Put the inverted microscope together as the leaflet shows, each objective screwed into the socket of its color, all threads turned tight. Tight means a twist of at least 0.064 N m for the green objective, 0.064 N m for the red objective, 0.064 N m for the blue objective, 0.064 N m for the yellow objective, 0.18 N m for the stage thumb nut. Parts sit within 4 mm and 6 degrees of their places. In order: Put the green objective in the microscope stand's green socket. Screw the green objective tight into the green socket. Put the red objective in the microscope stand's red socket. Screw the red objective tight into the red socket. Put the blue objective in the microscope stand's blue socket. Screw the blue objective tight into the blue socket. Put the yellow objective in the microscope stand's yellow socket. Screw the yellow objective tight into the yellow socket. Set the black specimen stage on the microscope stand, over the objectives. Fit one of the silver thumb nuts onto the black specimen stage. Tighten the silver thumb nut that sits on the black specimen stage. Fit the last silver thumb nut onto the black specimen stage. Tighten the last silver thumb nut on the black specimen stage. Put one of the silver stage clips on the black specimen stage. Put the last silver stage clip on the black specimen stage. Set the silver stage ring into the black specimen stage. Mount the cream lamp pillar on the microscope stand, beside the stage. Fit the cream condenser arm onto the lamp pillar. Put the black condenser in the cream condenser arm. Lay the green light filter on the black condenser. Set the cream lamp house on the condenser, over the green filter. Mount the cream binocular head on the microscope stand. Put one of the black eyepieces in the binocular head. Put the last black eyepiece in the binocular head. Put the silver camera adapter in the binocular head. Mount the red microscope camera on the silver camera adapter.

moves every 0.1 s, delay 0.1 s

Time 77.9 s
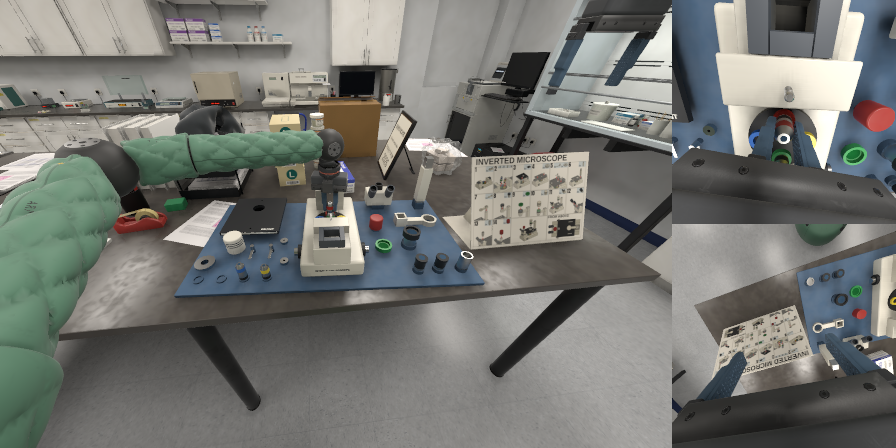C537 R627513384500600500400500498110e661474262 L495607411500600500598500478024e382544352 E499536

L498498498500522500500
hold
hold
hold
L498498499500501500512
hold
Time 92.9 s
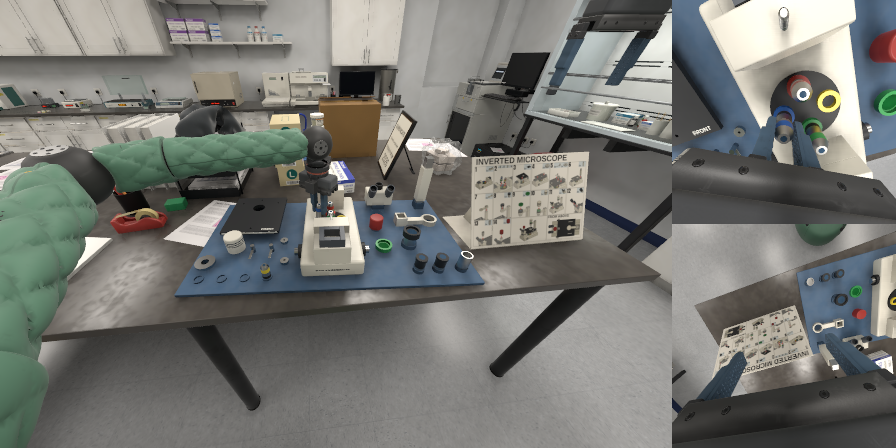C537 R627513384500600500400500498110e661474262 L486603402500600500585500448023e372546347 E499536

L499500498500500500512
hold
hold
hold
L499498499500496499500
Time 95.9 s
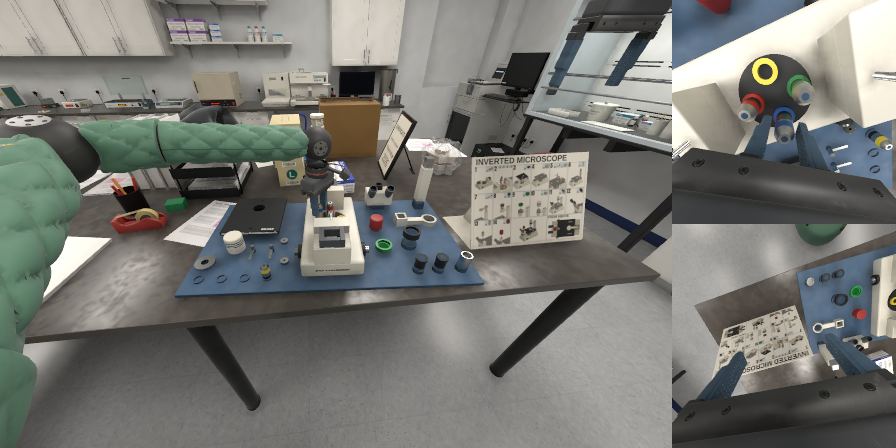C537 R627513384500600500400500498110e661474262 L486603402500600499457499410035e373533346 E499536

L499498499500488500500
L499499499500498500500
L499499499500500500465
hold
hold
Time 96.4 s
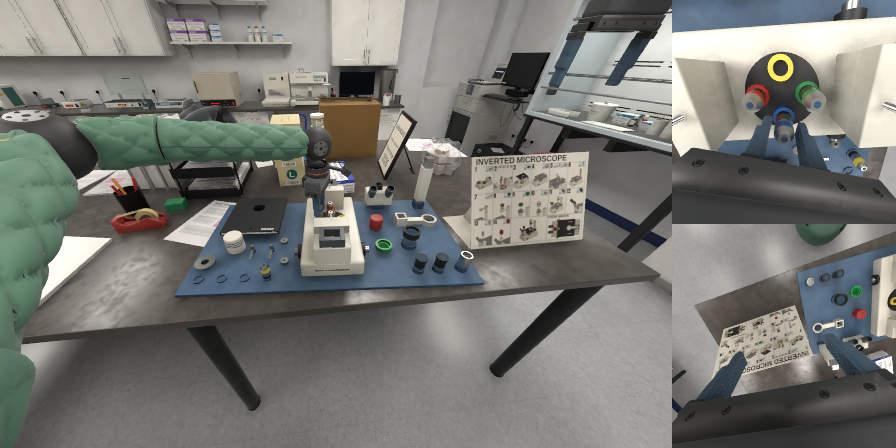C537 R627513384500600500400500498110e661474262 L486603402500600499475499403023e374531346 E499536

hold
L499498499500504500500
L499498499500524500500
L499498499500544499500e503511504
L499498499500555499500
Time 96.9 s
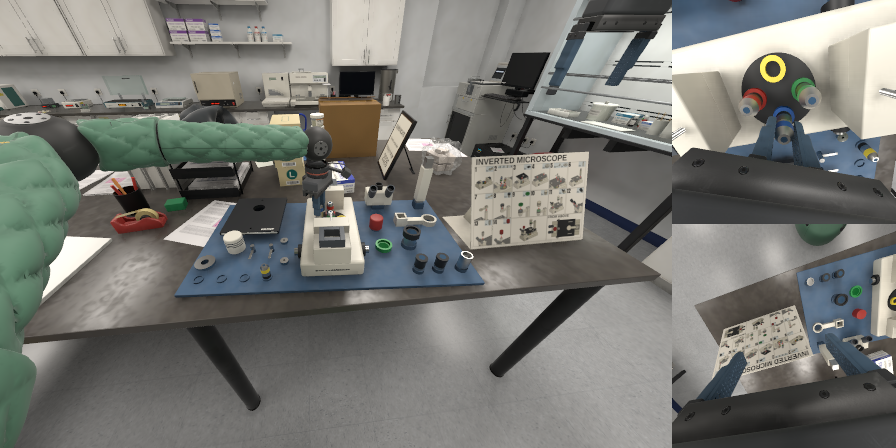C537 R627513384500600500400500498110e661474262 L486603402500600499454499411023e373532346 E499536

L499498499500557499500e504510504
L499498499500556499500
L499498499500556499500e504510504
L499498499500557499500
L500498499500557499500e505508504
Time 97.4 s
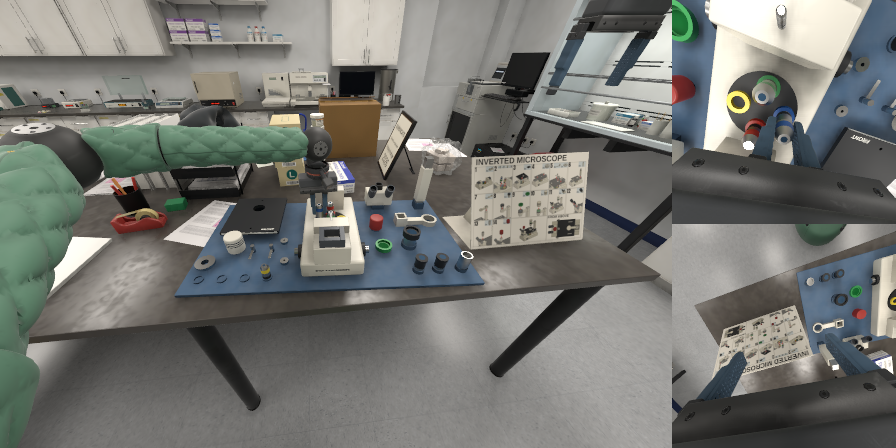C537 R627513384500600500400500498110e661474262 L486603402500600500400500496023e373536346 E499536

L500498499500555499500
L500498499500555499500
L500498499500556499500e505509504
L500498499500557499500
L500498499500556499500e504507503
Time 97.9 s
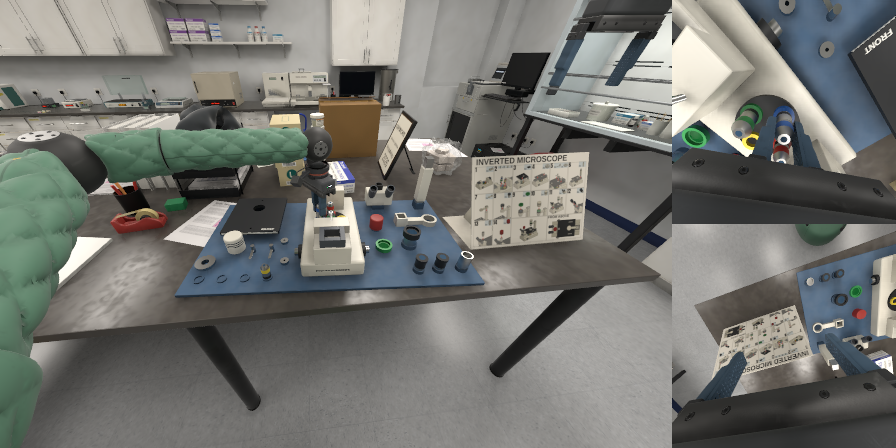C537 R627513384500600500400500498110e662474262 L486603402500600500446500584023e372539347 E499536

L500498499499556499500
L500498499499556499500
L500498499500556499500e503510503
L500498499500557499500
L500498498499557499500e504506503
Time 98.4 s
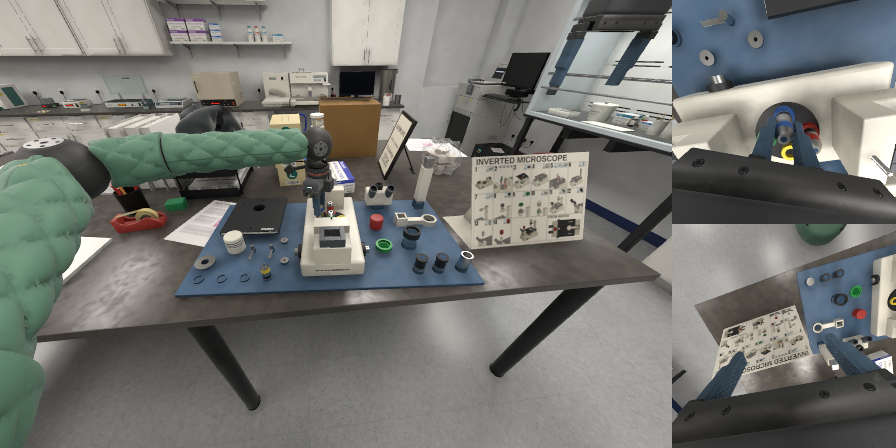C537 R627513384500600500400500498110e661474262 L486603402500600500545500589023e372542347 E499536

L500498498499557499500
L500498498499557499500e504508503
L500498498500557499500
L500498498500555499500e504507503
L500498498499556499500
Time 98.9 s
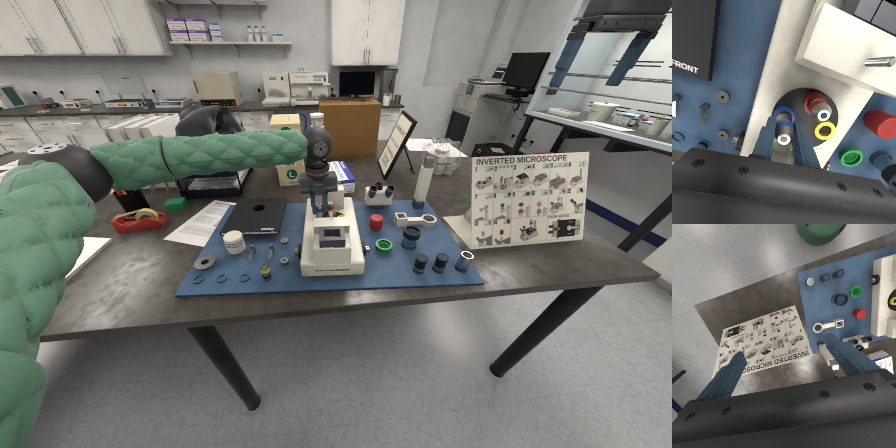C537 R627513384500600500400500498110e662474262 L486603402500600500600500506023e372545347 E499536

L500498498499553499500e505505503
L500498498500533499500
L499498498500513500500
hold
hold
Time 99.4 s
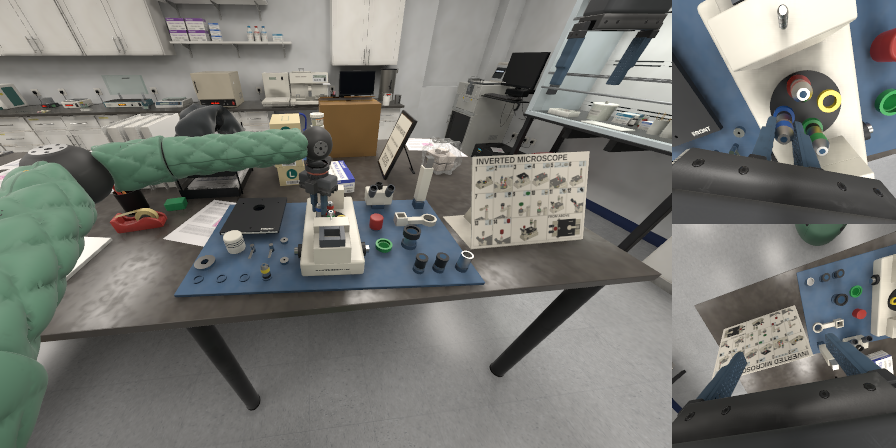C537 R627513384500600500400500498110e661474262 L486603402500600500585500447023e372545347 E499536

L499498498500499500512
hold
hold
hold
L499499499500496500500
L499499500500477500500
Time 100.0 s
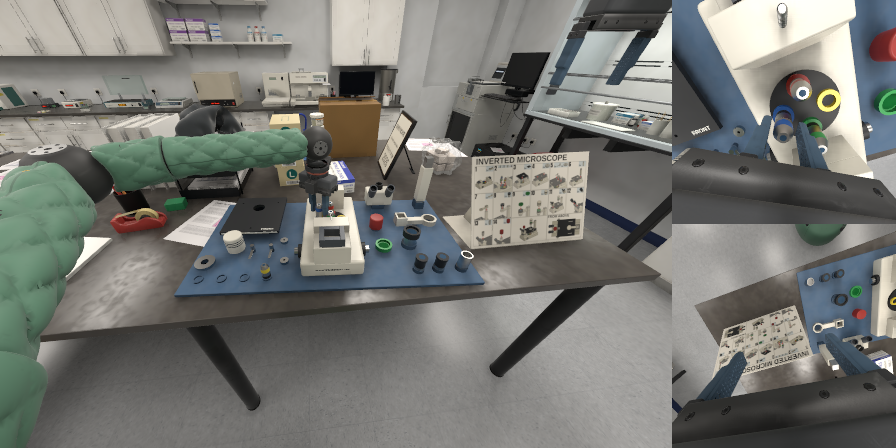C537 R627512384500600500400500498110e661474262 L486602402500600500586500449035e372545347 E499536

L499499499500456500500e505501503
L499499499500446500500
L499498499500443500500e506497503
L499498499500443500500
L499498499500443500500
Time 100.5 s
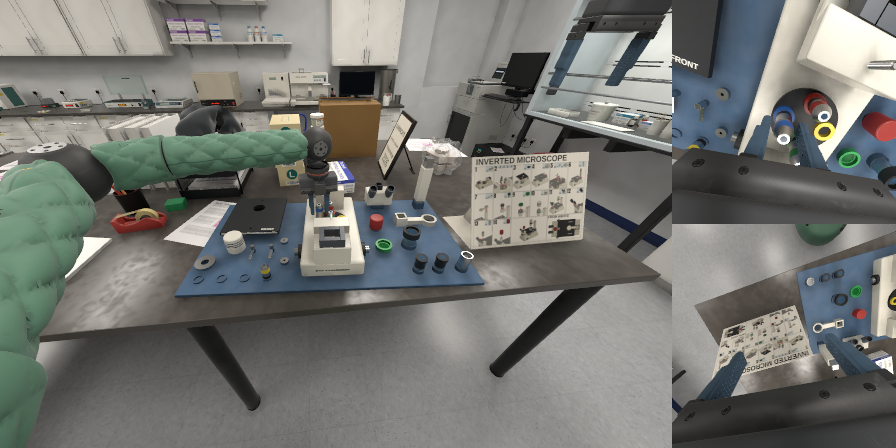C537 R627513384500600500400500498110e661474262 L486603402500600499596500529035e372544347 E499536

L499499499500444500500e506498503
L499499499500445500500
L499498499500444500500
L499498498500443500500e506497503
L499498499500444501500
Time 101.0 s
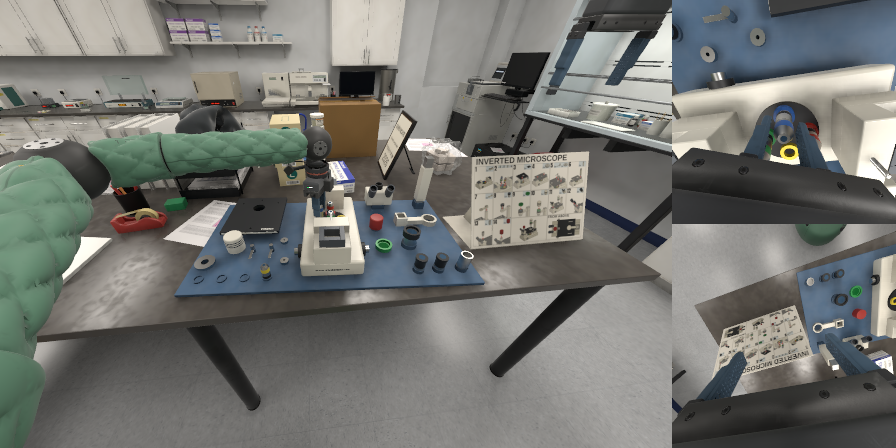C537 R627513384500600500400500498110e661474262 L486603402500600499512501599035e372542347 E499536

L499498499500444501500
L499500498500444500500e506498503
L499499499500443500500
L499498499500443500500e505495502
L499498499500444500500
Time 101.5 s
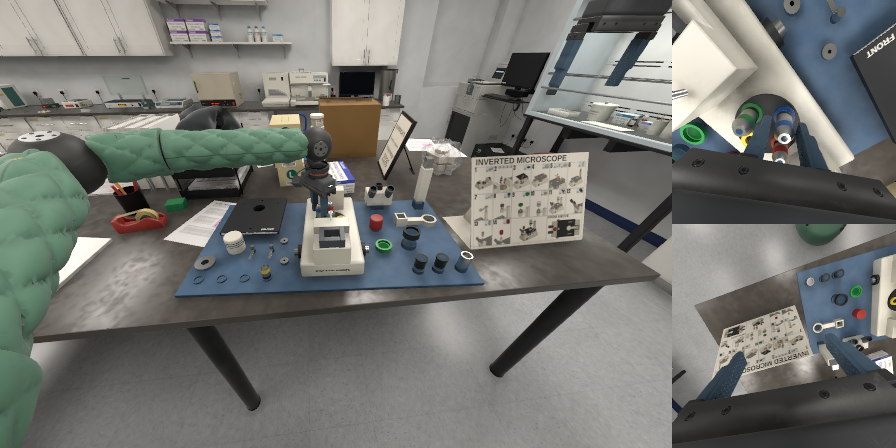C537 R627513384500600500400500498110e661474262 L486603402500600499420500560035e372538347 E499536

L499498499500444500500
L499499498500444500500e506498503
L499499498500444500500
L499498499500444500500e507495503
L499498499500444500500
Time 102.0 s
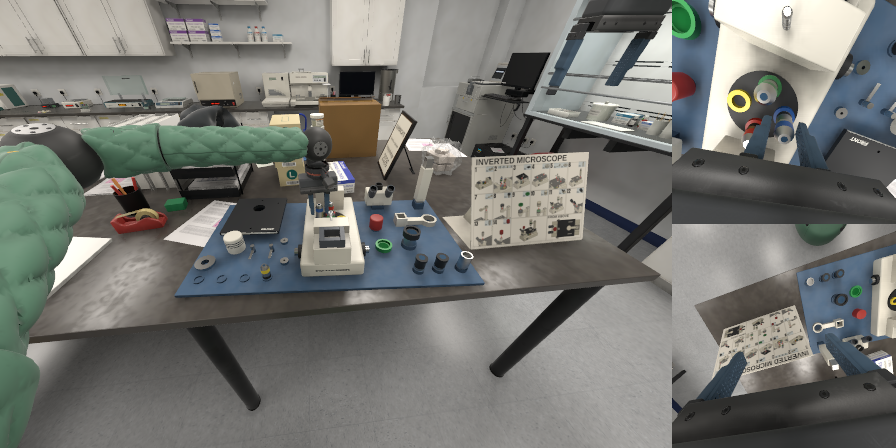C537 R627513384500600500400500498110e661474262 L486603402500600499404500471035e373536346 E499536

L499498499500444501500e507495503
L499499499500445501500
L499498499501448500500e505496502
L499499499501467500500
L499498499500487500500
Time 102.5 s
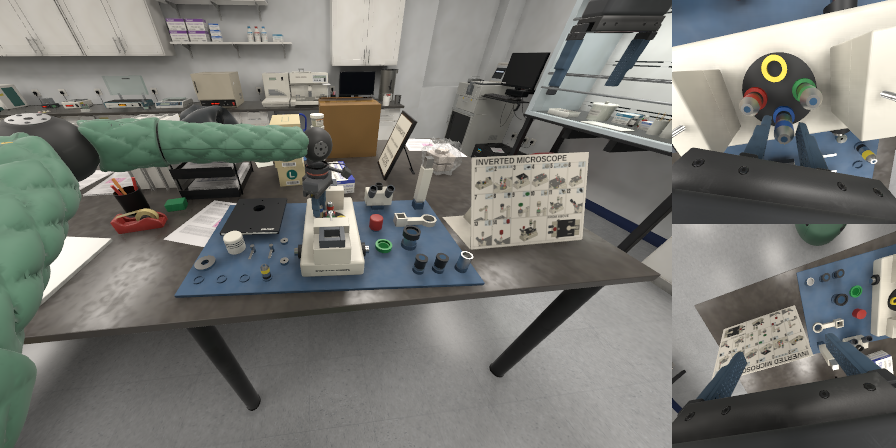C537 R627513384500600500400500498110e661474262 L486603402500600500473500404035e373532346 E499536

hold
L499498499500500499465
hold
L499499498
hold
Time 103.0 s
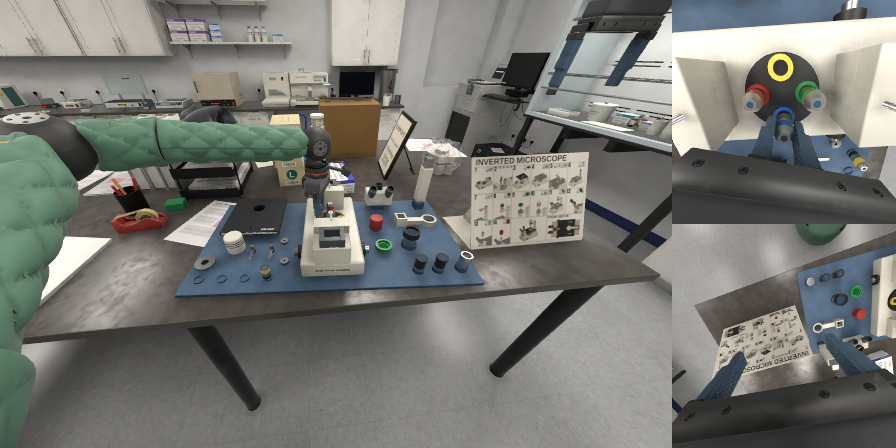C537 R627513384500600500400500498110e661474262 L486603402500600499475499403023e373532346 E499536

L500499499500504500500
L500499499500524500500
L500499499500544500500e505507504
L499499499500554500500
L499499499500557500500
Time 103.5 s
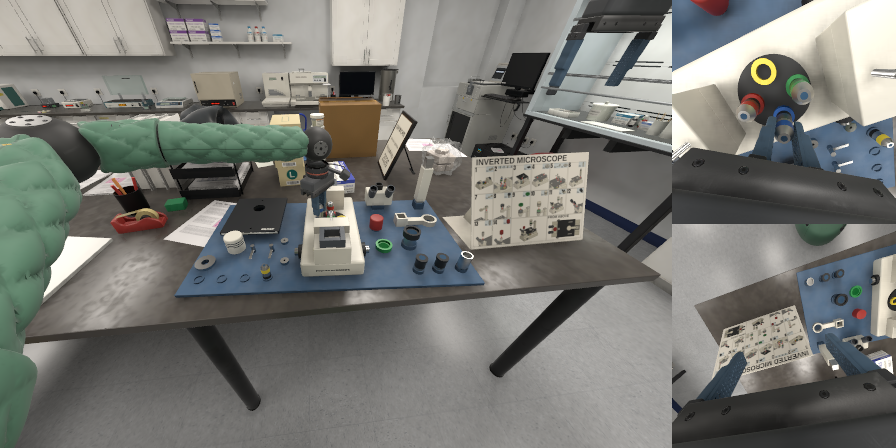C537 R627513384500600500400500498110e661474262 L486603402500600499429499429023e373533346 E499536

L499499499500558499500e504510504
L500499499500558499500
L500499499500557499500
L500499499500556499500e504511504
L500499499500556499500
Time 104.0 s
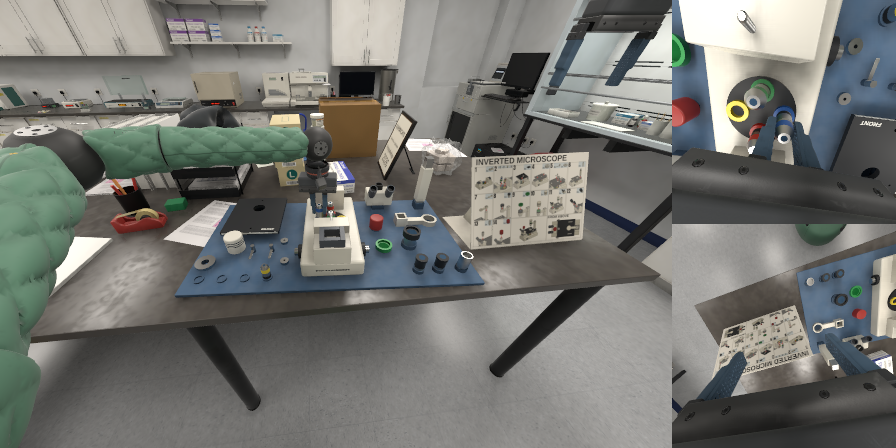C537 R627513384500600500400500498110e662474262 L486603402500600499404500527023e373537347 E499536

L500499499500556499500e503509503
L499499499500556499500
L499499499500556499500e503510503
L499498499500556499500
L500498499499557499500e503510503
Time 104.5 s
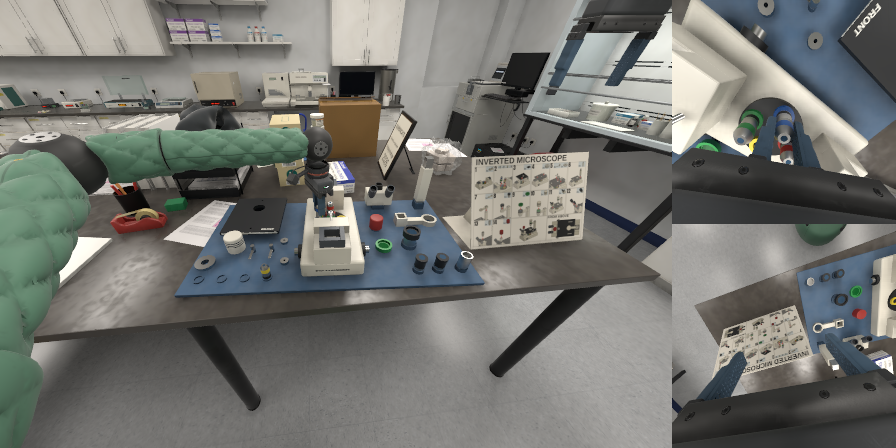C537 R627513384500600500400500498110e661474262 L486603402499600500475500597023e372541347 E499536

L500498499499556499500
L500498499500556499500e504507503
L499498499499556499500
L499498499499556499500e504507503
L499498499500556499500
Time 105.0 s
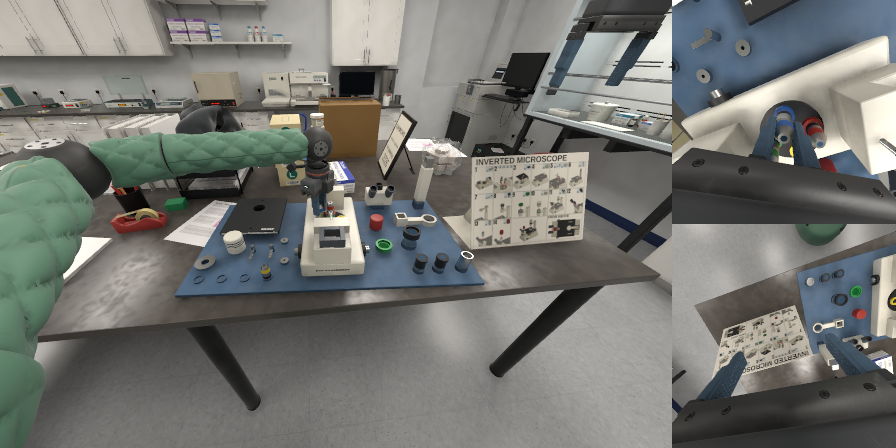C537 R627513384500600500400500498110e661474262 L486603402500600500562500578023e372543347 E499536

L500498499500557499500
L500498499500557499500e504508503
L500498499500556499500
L500498499500556499500e505505503
L499498499500552499500
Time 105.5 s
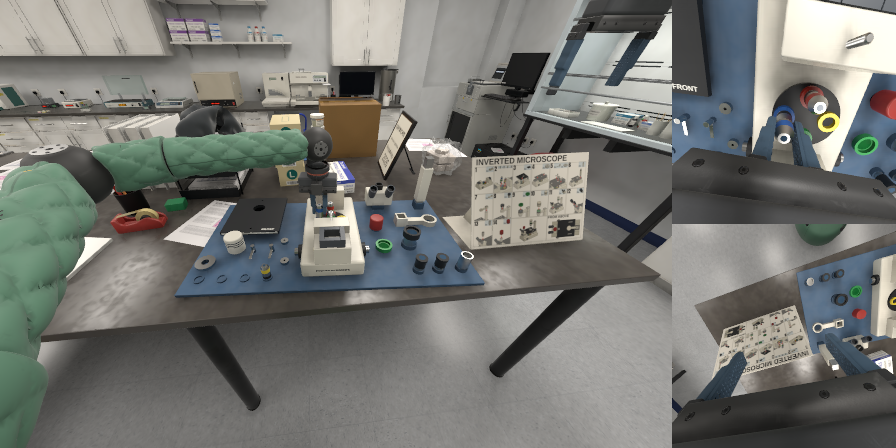C537 R627513384500600500400500498110e662474262 L486603402500600500597500475023e372545347 E499536

L499498499499534499500
hold
L500498499500502500500
hold
hold
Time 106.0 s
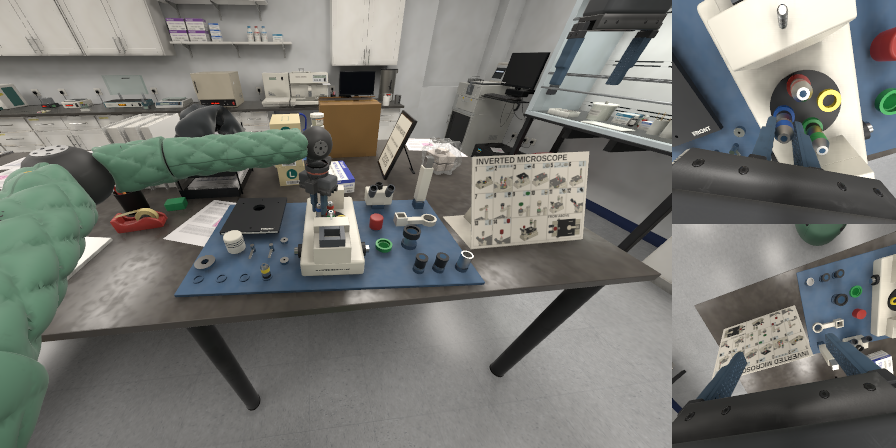C537 R627512384500600500400500498110e661474262 L486602402500600500585500447023e372546347 E499536

L500498499500499500512
hold
hold
hold
L498499498500496499500
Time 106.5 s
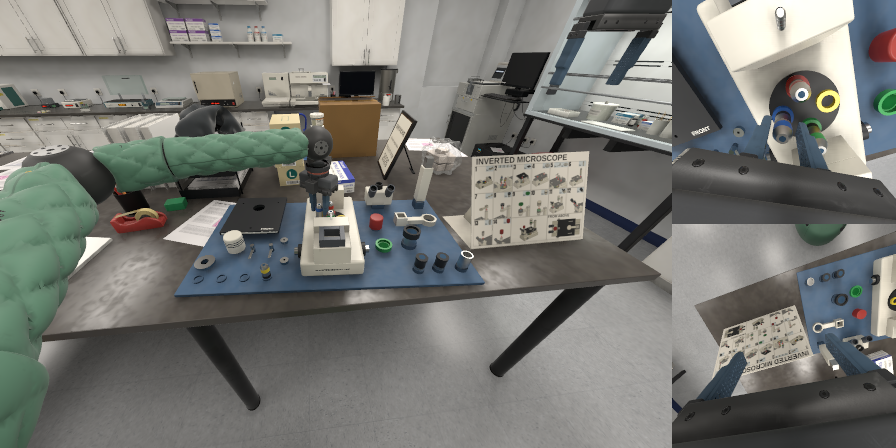C537 R627513384500600500400500498110e661474262 L486602402500600499585500447035e372546347 E499536

L498499498500479500500
L498499499500460500500e505500503
L499498499500450500500
L499498499500449500500e506497503
L499499499500449501500
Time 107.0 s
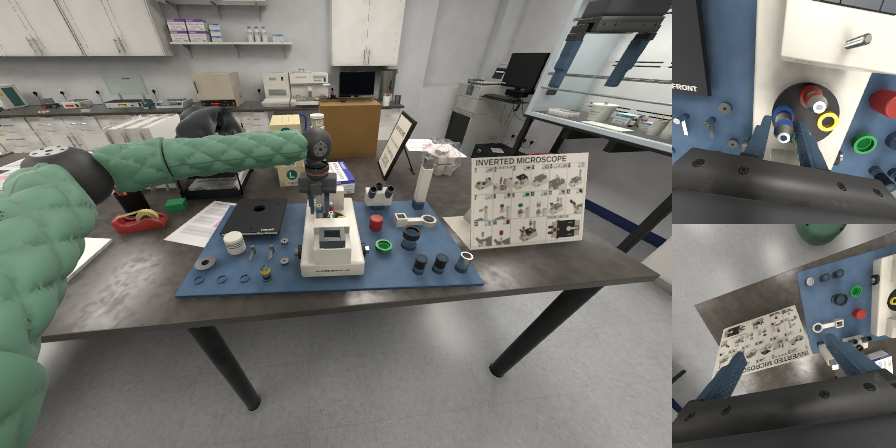C537 R627513384500600500400500498110e662474262 L486603402500600499600500504035e372546347 E499536

L499498499500448501500
L499499499500448500500e504498502
L499499499500448500500
L499498499500449500500
L499498498500447500500e506498503
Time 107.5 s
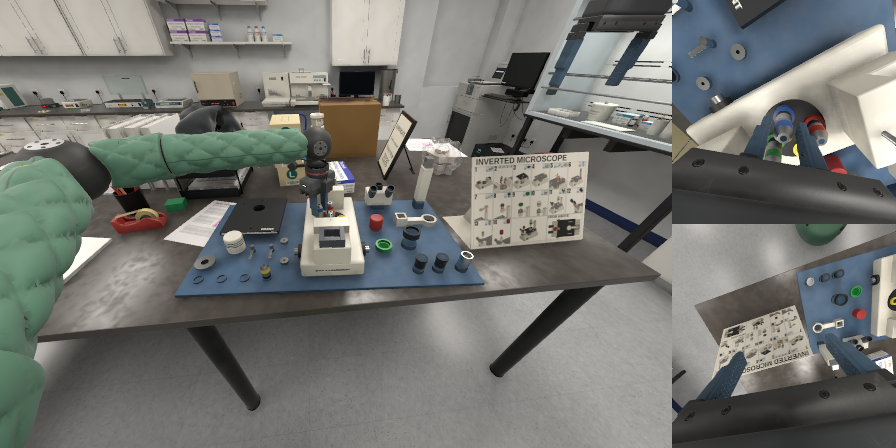C537 R627513384500600500400500498110e661474262 L486603402500600499553501585035e372543347 E499536

L499499499500448500500
L499498499500448501500
L499499499500448501500e506497503
L499498499500449500500
L499499498500449500500
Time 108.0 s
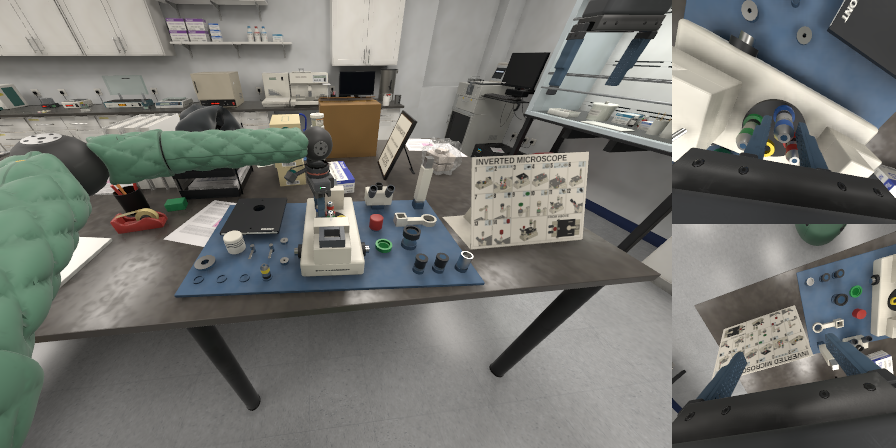C537 R627513384500600500400500498110e661474262 L486603402500600499461500592035e372541347 E499536

L499499498500448500500e506498503
L499498499500448500500
L499497499500449500500e507495503
L499499499500448500500
L499499499500449500500
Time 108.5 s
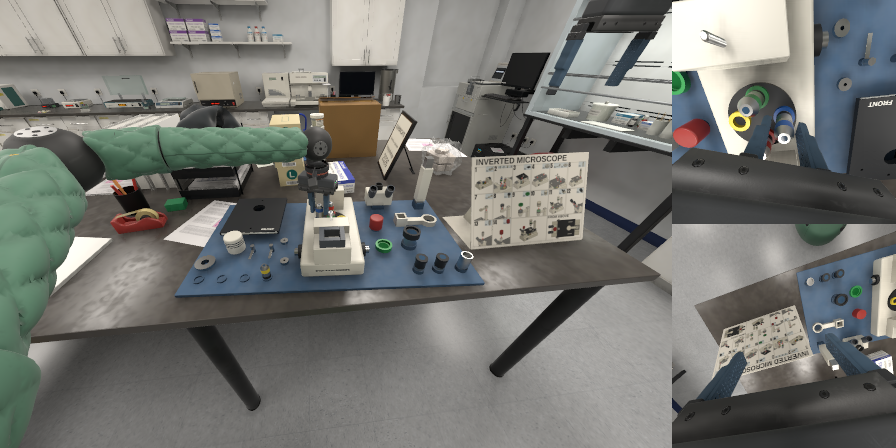C537 R627513384500600500400500498110e661474262 L486603402500600499401500511035e372537346 E499536

L499499499500448500500e506498503
L499498499500447501500
L499498499500448501500e507495503
L499499498500453500500
L499498499501470500500
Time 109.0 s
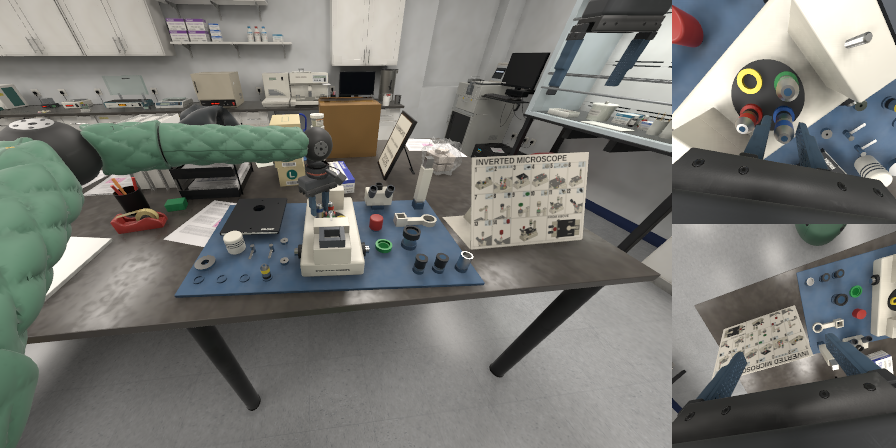C537 R627513384500600500400500498110e661474262 L486603402500600499432499426035e373534346 E499536

hold
hold
L499499498500500500465
hold
hold
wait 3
